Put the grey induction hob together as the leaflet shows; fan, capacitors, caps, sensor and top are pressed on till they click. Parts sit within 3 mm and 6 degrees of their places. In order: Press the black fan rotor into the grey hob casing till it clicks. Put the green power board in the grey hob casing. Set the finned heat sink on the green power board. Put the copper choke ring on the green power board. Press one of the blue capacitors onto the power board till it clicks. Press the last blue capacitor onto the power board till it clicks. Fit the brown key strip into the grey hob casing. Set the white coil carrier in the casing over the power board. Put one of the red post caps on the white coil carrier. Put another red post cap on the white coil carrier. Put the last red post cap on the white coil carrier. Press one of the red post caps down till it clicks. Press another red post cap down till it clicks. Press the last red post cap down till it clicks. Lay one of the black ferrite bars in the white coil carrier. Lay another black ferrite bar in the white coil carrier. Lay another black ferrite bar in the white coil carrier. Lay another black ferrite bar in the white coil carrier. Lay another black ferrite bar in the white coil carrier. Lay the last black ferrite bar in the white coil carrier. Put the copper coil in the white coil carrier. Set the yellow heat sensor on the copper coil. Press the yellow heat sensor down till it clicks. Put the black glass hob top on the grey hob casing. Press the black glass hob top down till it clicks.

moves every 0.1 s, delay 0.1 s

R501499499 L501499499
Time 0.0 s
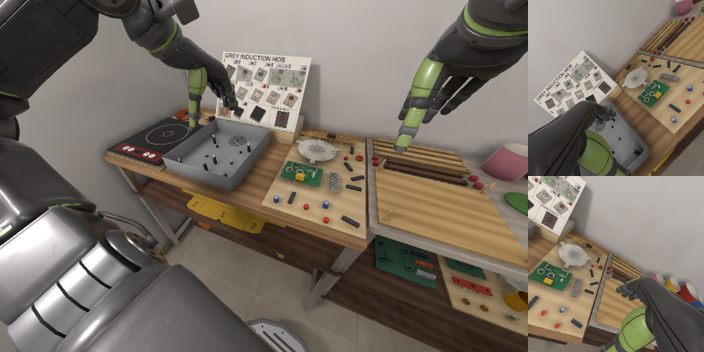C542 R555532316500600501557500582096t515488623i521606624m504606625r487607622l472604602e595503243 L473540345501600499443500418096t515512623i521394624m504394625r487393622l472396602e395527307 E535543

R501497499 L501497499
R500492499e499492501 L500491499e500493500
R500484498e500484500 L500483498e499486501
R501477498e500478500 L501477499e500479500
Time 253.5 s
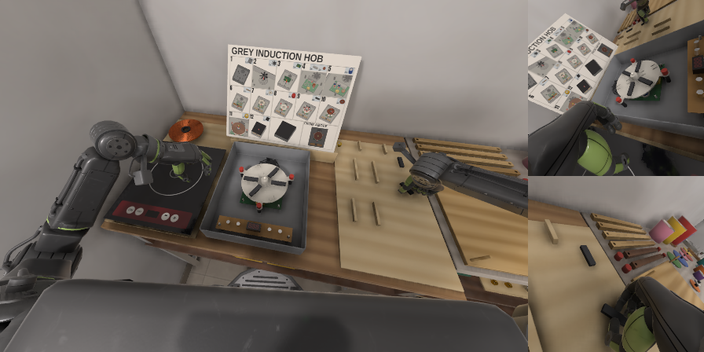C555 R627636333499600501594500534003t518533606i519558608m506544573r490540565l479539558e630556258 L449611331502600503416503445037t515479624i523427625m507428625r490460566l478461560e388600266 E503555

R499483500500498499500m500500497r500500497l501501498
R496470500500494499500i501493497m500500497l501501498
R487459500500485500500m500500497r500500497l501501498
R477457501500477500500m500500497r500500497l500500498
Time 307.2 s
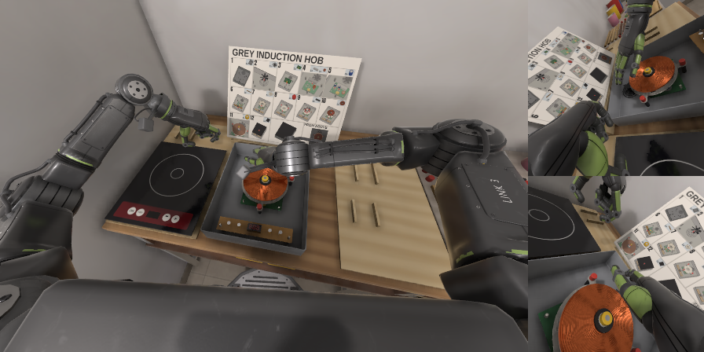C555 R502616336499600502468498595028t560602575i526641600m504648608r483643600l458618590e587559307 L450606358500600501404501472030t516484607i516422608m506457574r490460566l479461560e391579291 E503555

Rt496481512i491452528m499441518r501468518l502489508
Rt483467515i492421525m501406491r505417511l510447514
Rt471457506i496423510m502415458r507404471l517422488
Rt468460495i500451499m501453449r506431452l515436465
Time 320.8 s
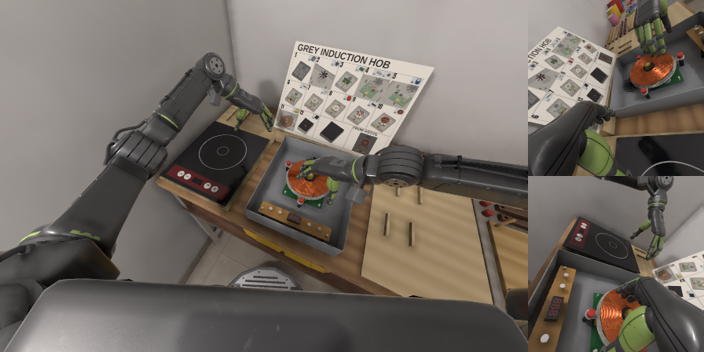C555 R537611320487599499434492575096t515489623i521604625m504604625r488602622l473598605e626551269 L491606378500600501400500499096t515512623i521394624m504394625r487393622l472396602e431573316 E503555

Rt500499500
Rr500501500
Le496492502
L500499498e492485503
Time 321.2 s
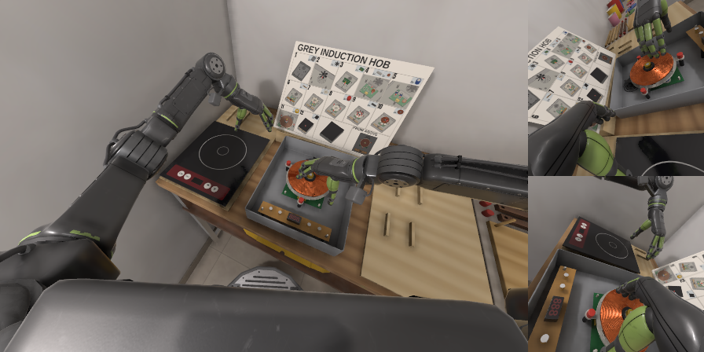C555 R537611320487599499434492575096t515487623i521604625m504606625r488607621l472603603e626551268 L491606378500600501400500499096t515512623i521394624m504394625r487393622l472396602e431573316 E503555

Le492483503
Le493484502
Le495486502
Le496485502
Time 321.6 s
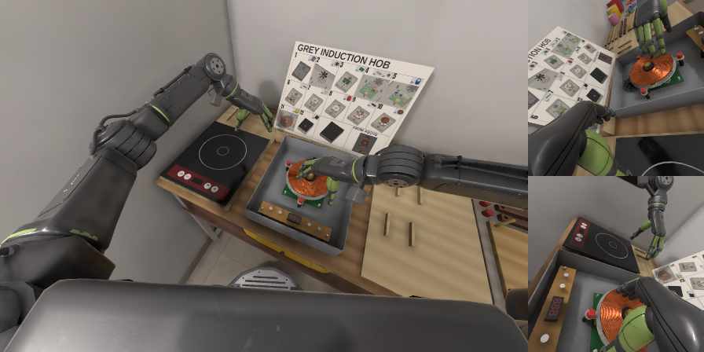C555 R537611320487599499434492575096t515488623i521604625m504606625r488607621l472603603e626551268 L491606378500600501400500499096t515512623i521394624m504394625r487393622l472396602e427565317 E503555

L500498499e497483502
Le499487502
hold
hold
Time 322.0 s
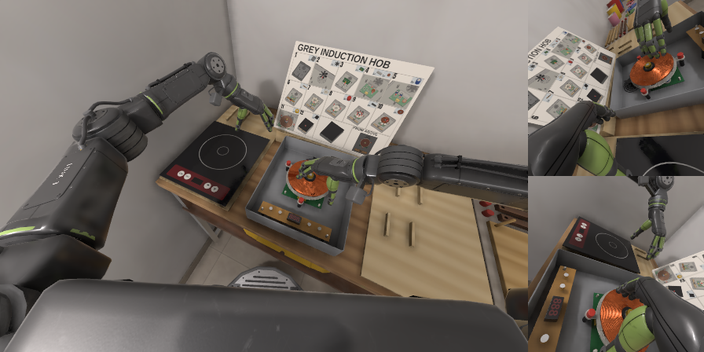C555 R537611320487599499434492575096t515488623i521604625m504606625r488607621l472603603e626551269 L491606378500600502400500499096t515512623i521394624m504394625r487393622l472396602e425560317 E503555

hold
hold
R483497500500501501500t500508502i500492501m500492500r500491500l500493503 L502498503499493501500
R467496501500502502500t500512502i500488501m500488500r500488500l500490505 L506497508498486502500
R454497502501502502500t500508501m500488500r500488500l500495503 L507499510498483502500
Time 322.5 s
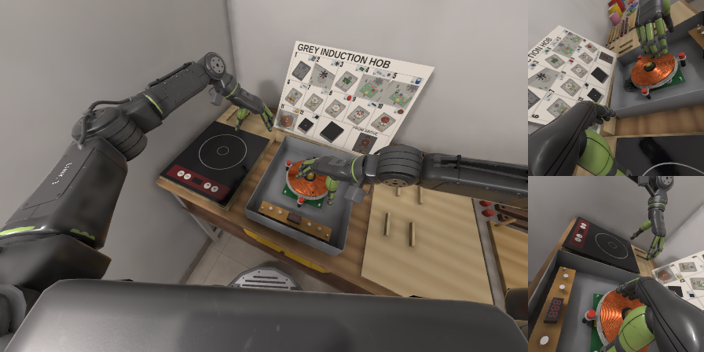C555 R532610320486599499435492576095t515491624i521599626m504602625r488602622l472599605e623552275 L492606379499600500400499492096t515512623i521394624m504394625r487393622l472396602e426559318 E503555

R449498502501503503500t500504500m500495500r500495500l500497501 L506502509498482502500
R447498502501504504500t500502500i500501499m500496500r500497500e464513543 L505505507497482502500
R447498501502504505500t500504500i500500499r500498500e459514540 L505506505497482503500
R447499501502504505500t500502500m500499500e456515537 L503508503498481502500
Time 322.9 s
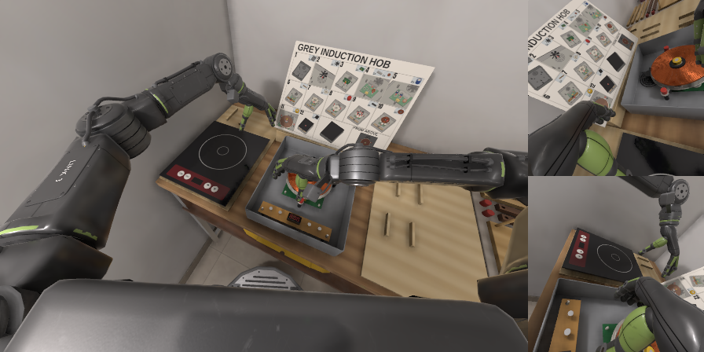C555 R514610321482598500439489578080t515498625i521592626m504594625r488594622l473591608e613556289 L494607383496600496405495469096t515512623i521394624m504394625r487393622l472396602e428558318 E503555

R447499501501504505500t500506501i500497500m500499500e453517533 L502509501498481502500
R448499501502504504500t500501500i500499500l499504499 L501509501497481502500
R448499502502505504500t500505500i500497500m500498500 L501509502497481501500
R448501502502505505500t500498499i500500501m500499500 L501511501496482501500
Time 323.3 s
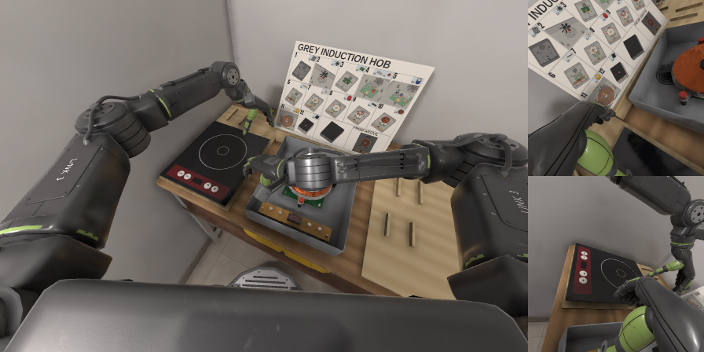C555 R488610323476597504445483582073t515503625i521590625m504592625r488592622l473591609e588565306 L496612384495599490420490441096t515512623i521394624m504394625r487393622l472396602e429557318 E503555

R448501502502504505500t500499499i500502500m501500500e450515515 L501511500496482501500
R449504501502504504500i500502500m500501500e450513511 L501511500497481501500
R450508501502504504500e451516506 L500511500497481501500
R454516501502503504500e455521500 L500512500497484501500
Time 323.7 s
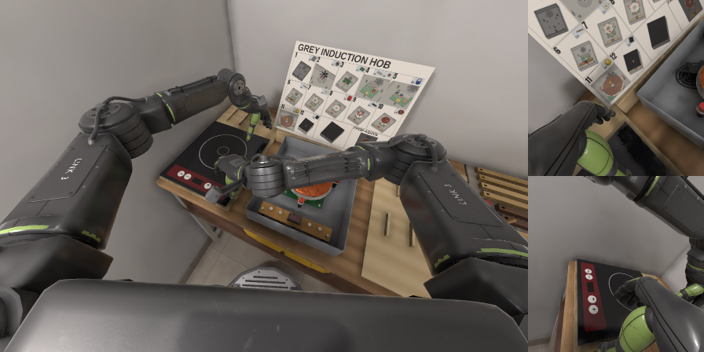C555 R468611324470595508451478584074t515502624i521591626m504591625r488592622l472593608e571570310 L496617385496599485436486424096t515512623i521394624m504394625r487393622l472396602e430558318 E503555

R461522501502503503500e463520497 L501513500497486500500
R477524500e477519494 L501513500498489500500
R491523499501501501500e492517494 L501513499498492500500
R500514499 L501508498499495500500
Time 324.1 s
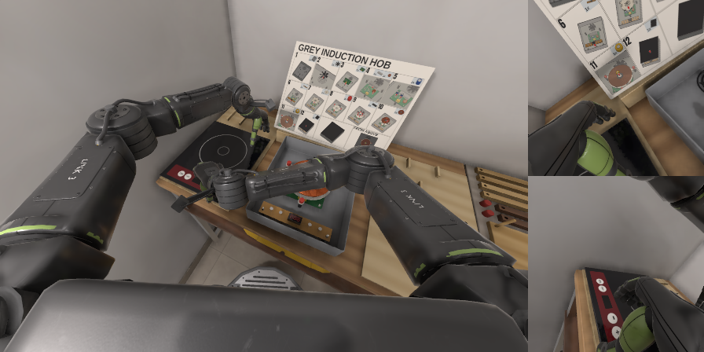C555 R451621325467594511456475586074t515502624i521592625m504592625r488592622l472593608e555580309 L496623385500598480455482412096t515512623i521394624m504394625r487393622l472396602e433560319 E503555

R502505499
hold
hold
R502504499 L499503500501501501500
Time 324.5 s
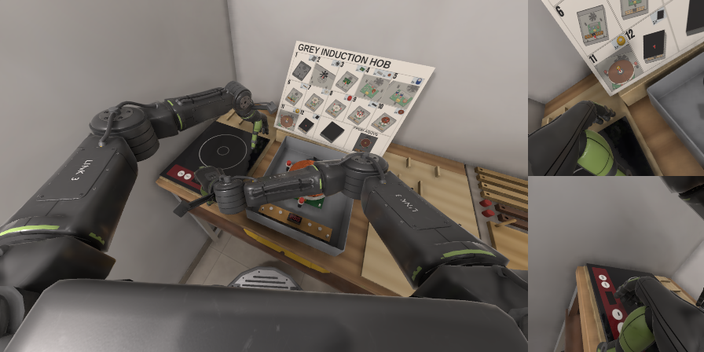C555 R451623325467594511456474586074t515502624i521592625m504592625r488592622l472593608e555581308 L496625385501598479458482411096t515512623i521394624m504394625r487393622l472396602e432560319 E503555

R502509500 L498508502501501502500
R503511500 L499511502501501502500
R503509500 L499510501501501502500
R504505504 L497505496
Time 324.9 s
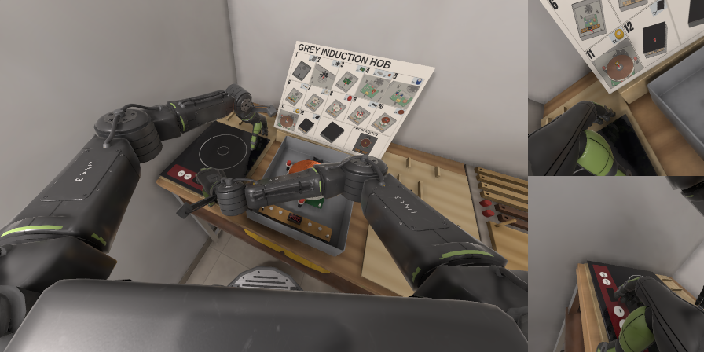C555 R452627325467594511456474586074t515502624i521592625m504592625r488592622l472593608e555583307 L495628386498598481457482412096t515512623i521394624m504394625r487393622l472396602e434562318 E503555

R505501507 L496501491e492496499
R505499509 L495499489
R506498508 L496498489
R509498504 L501499490
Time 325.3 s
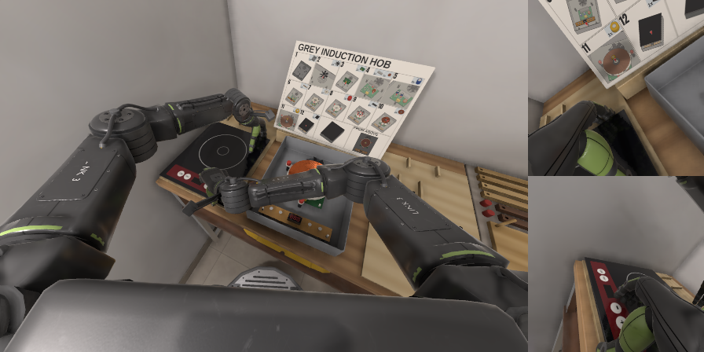C555 R453628328466594511456474586076t517501624i521592625m504592625r488592622l472593608e557583307 L494629384498598481457482412096t515512623i521392623m504392625r487392621l472396602e431560318 E503555

R512498499t493503501e512496501 L507499490500499501500i500504502m500504501
R514498497t492504501 L512499490i500506502m500506501r501504501
R514498496t491505501 L513499491m500507501r501505502
R508499493t490508501 L511499499i500507502m500507501r501506502
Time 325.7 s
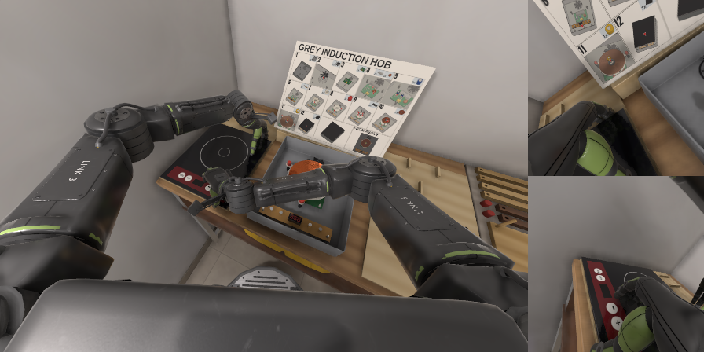C555 R456628327466593511457474586080t523497624i521592625m504592625r488592622l472593608e560583307 L496629381497598482457482411096t515512623i521391623m504390624r487390621l472396602e431560318 E503555

R500499490t489508500 L509499507i500507502m500507501
R496499488500499500500t487508500 L508499511i501505502m500506501r500504501
R496499488t490506499 L506499510i501501501m500501501r500499500
R497499492t496502500 L504499506i500498500m500498500
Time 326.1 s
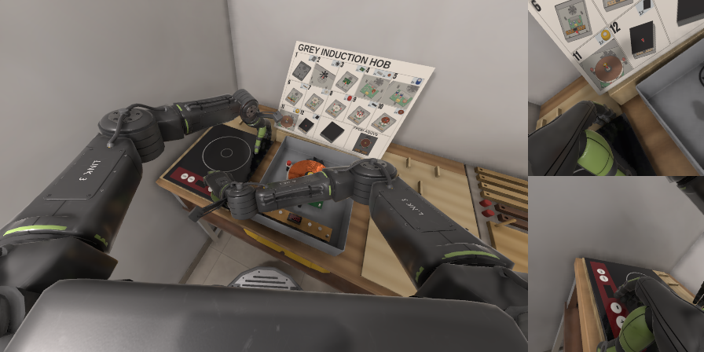C555 R457628323466593511456474586072t511505624i521592625m504592625r488592622l472593608e560585306 L500629384497598481457482411096t515512623i521397625m504397626r488396622l472396602e437561319 E503555

R499499496t504497500 Li500497499m500496500r500498499
Rt506496500
Rt505496500
R500498499 L500497498r500499500
